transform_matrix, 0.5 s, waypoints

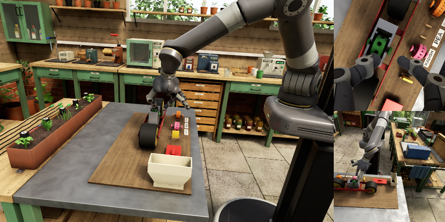R 633 120 167, 24 -36 -90, -83 -55 0, 29, tips 0 -28 176, 30 124 157, 0 24 178, -30 124 157. Camera 349 984 500, 26 -89 -37, -95 -30 6
matrix: 0.498 -0.833 0.241 0.633 -0.752 -0.553 -0.358 0.120 0.432 -0.003 -0.902 0.167; gripper: 0.029; thumb: 0.000 -0.028 0.176; index: 0.030 0.124 0.157; middle: 0.000 0.024 0.178; ring: -0.030 0.124 0.157

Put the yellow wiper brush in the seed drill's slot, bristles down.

matrix: 0.842 -0.393 0.369 0.561 -0.323 -0.916 -0.239 0.136 0.432 0.082 -0.898 0.170; gripper: 0.023; thumb: 0.000 -0.025 0.176; index: 0.030 0.125 0.157; middle: 0.000 0.023 0.178; ring: -0.030 0.125 0.157
